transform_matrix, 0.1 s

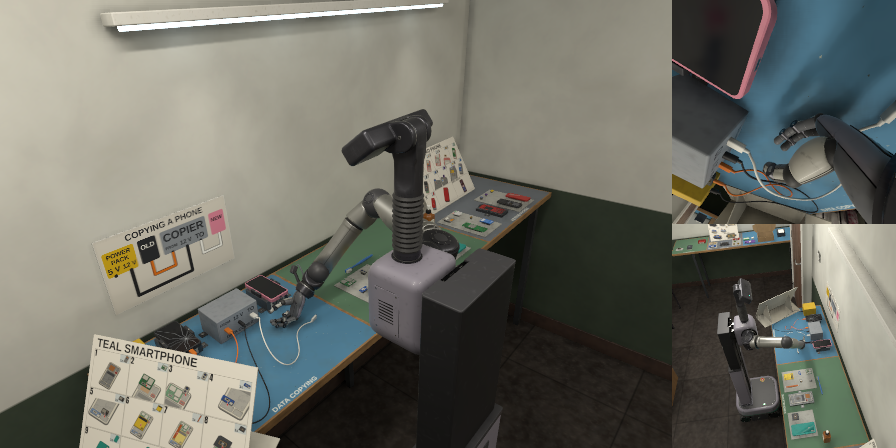R 511 60 46, 30 95 -5, -13 -1 -99, 26, tips 13 20 104, 20 58 105, 5 60 105, -8 34 55. Base. Camera -444 719 917, 63 -64 -44, -73 -68 -5
matrix: 0.945 -0.128 0.300 0.511 -0.304 -0.014 0.953 0.060 -0.118 -0.992 -0.052 0.046; gripper: 0.026; thumb: 0.013 0.020 0.104; index: 0.020 0.058 0.105; middle: 0.005 0.060 0.105; ring: -0.008 0.034 0.055
base: 0.000 0.000 0.000

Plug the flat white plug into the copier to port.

matrix: 0.946 -0.130 0.298 0.509 -0.302 -0.013 0.953 0.060 -0.120 -0.991 -0.051 0.045; gripper: 0.027
